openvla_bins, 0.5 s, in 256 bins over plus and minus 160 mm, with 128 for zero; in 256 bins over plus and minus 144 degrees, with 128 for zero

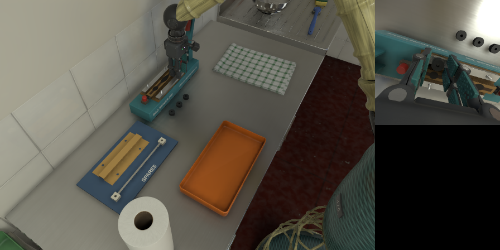R -38 -222 1120, 1 63 78, -51 68 -54, 33. Base. Camera 832, -1 -62 -78

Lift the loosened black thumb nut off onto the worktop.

128 128 128 129 163 171 74 128 128 128
